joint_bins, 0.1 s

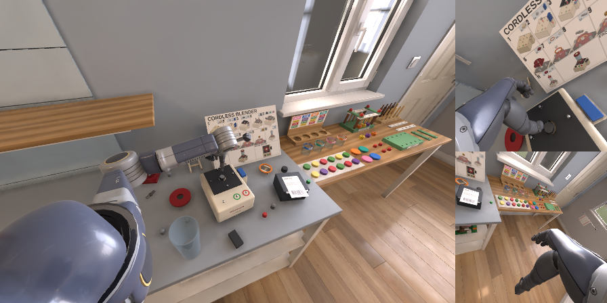R joints 86 83 -49 110 84 -96 19, 400 -377 341, 0 0 -100, 100 0 0, 96, tips 15 -12 123, 21 106 124, 4 106 125, -13 107 122, -28 104 102. L joints 51 75 -84 90 38 -95 88, 553 330 151, 0 0 -100, -60 -80 0, 62, tips 15 -8 124, 23 -85 126, 6 -86 126, -10 -40 66, -21 -39 60. Torso joints 604. Base. Head 28 39. Camera 108 40 656, 68 37 -64, 48 -88 0

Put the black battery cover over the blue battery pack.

128 128 128 128 128 128 128 255 128 128 128 128 128 128 128 128 128 128 128 128 128 128 128 128 128 128 128 128 128 128 165 128 128 128 128 128 128 128 128 128 128 128 128 128 128 128 128 128 128 129 128 128
